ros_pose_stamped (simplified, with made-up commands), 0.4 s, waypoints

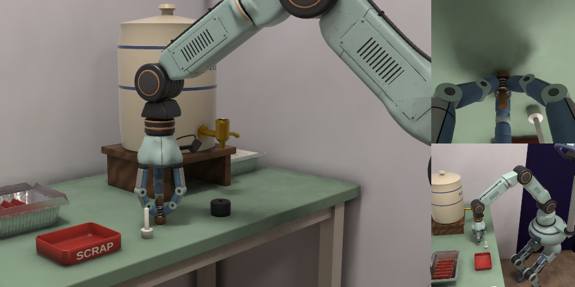R 524 -58 856, 1 1 -100, -52 86 0, 13, tips 0 -14 147, 12 7 147, -14 8 147. Base. Camera 20 963 1202, 35 -92 -19, -94 -35 0
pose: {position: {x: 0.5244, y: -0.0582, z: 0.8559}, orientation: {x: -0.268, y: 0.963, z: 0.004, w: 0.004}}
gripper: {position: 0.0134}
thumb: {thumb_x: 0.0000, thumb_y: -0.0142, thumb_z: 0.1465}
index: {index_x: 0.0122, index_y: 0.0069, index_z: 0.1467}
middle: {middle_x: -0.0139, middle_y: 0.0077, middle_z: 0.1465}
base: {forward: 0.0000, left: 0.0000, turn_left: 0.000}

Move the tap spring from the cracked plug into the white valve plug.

pose: {position: {x: 0.5248, y: -0.0582, z: 0.8844}, orientation: {x: -0.268, y: 0.963, z: 0.004, w: 0.004}}
gripper: {position: 0.0003}
thumb: {thumb_x: 0.0000, thumb_y: -0.0056, thumb_z: 0.1425}
index: {index_x: 0.0010, index_y: 0.0005, index_z: 0.1403}
middle: {middle_x: -0.0024, middle_y: 0.0014, middle_z: 0.1408}
base: {forward: 0.0000, left: -0.0001, turn_left: 0.000}
